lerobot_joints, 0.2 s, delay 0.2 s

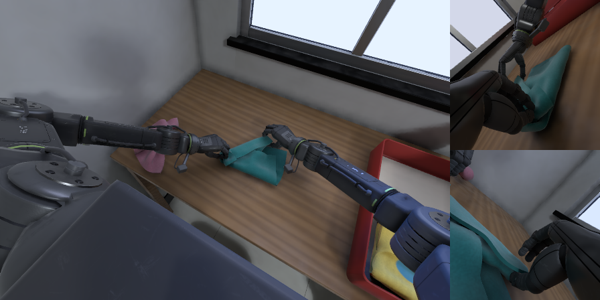R joints 59 11 -96 57 1 12 62, 576 120 30, 24 49 -84, 35 76 54, 25, tips 13 22 104, 18 60 105, 3 59 105, -11 58 102, -23 60 92. L joints 30 75 -73 113 7 0 49, 422 227 38, 27 -27 -93, -65 66 -38, 0, tips 14 -39 102, 19 -50 105, 4 -49 105, -11 -46 101, -24 -46 92. Torso joints 719. Base. Head 30 56. Camera 115 38 616, 48 28 -83, 50 -87 0
{"right_j1.pos": 59.3, "right_j2.pos": 10.6, "right_j3.pos": -95.8, "right_j4.pos": 57.4, "right_j5.pos": 1.4, "right_j6.pos": 12.0, "right_j7.pos": 62.4, "right_grip.pos": 31, "right_thumb_x.pos": 12.9, "right_thumb_y.pos": 21.9, "right_thumb_z.pos": 104.3, "right_index_x.pos": 17.7, "right_index_y.pos": 59.5, "right_index_z.pos": 105.1, "right_middle_x.pos": 3.3, "right_middle_y.pos": 59.4, "right_middle_z.pos": 105.2, "right_ring_x.pos": -10.7, "right_ring_y.pos": 57.9, "right_ring_z.pos": 102.5, "right_little_x.pos": -23.4, "right_little_y.pos": 59.6, "right_little_z.pos": 91.9, "left_j1.pos": 29.6, "left_j2.pos": 74.8, "left_j3.pos": -72.7, "left_j4.pos": 112.8, "left_j5.pos": 7.3, "left_j6.pos": 0.2, "left_j7.pos": 49.5, "left_grip.pos": 0, "left_thumb_x.pos": 13.8, "left_thumb_y.pos": -39.3, "left_thumb_z.pos": 101.6, "left_index_x.pos": 19.3, "left_index_y.pos": -49.7, "left_index_z.pos": 105.3, "left_middle_x.pos": 3.6, "left_middle_y.pos": -49.0, "left_middle_z.pos": 104.6, "left_ring_x.pos": -10.5, "left_ring_y.pos": -46.1, "left_ring_z.pos": 100.7, "left_little_x.pos": -23.5, "left_little_y.pos": -46.3, "left_little_z.pos": 92.0, "t1.pos": 718.6, "forward.pos": 0.0, "left.pos": 0.0, "turn_left.pos": 0.0, "pan.pos": 30.1, "tilt.pos": 56.0}

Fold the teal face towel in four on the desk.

{"right_j1.pos": 60.0, "right_j2.pos": 10.9, "right_j3.pos": -96.5, "right_j4.pos": 58.2, "right_j5.pos": 1.8, "right_j6.pos": 11.8, "right_j7.pos": 63.5, "right_grip.pos": 16, "right_thumb_x.pos": 12.8, "right_thumb_y.pos": 26.7, "right_thumb_z.pos": 104.5, "right_index_x.pos": 17.7, "right_index_y.pos": 53.0, "right_index_z.pos": 105.1, "right_middle_x.pos": 3.3, "right_middle_y.pos": 51.5, "right_middle_z.pos": 105.2, "right_ring_x.pos": -10.7, "right_ring_y.pos": 51.6, "right_ring_z.pos": 102.5, "right_little_x.pos": -23.5, "right_little_y.pos": 53.5, "right_little_z.pos": 91.9, "left_j1.pos": 29.6, "left_j2.pos": 74.8, "left_j3.pos": -72.7, "left_j4.pos": 112.9, "left_j5.pos": 7.3, "left_j6.pos": 0.2, "left_j7.pos": 49.5, "left_grip.pos": 0, "left_thumb_x.pos": 15.4, "left_thumb_y.pos": -53.0, "left_thumb_z.pos": 94.3, "left_index_x.pos": 17.2, "left_index_y.pos": -36.9, "left_index_z.pos": 100.3, "left_middle_x.pos": 3.4, "left_middle_y.pos": -44.3, "left_middle_z.pos": 102.5, "left_ring_x.pos": -10.5, "left_ring_y.pos": -46.0, "left_ring_z.pos": 100.7, "left_little_x.pos": -23.5, "left_little_y.pos": -46.3, "left_little_z.pos": 92.0, "t1.pos": 718.6, "forward.pos": -0.1, "left.pos": -0.2, "turn_left.pos": 0.0, "pan.pos": 30.0, "tilt.pos": 56.0}
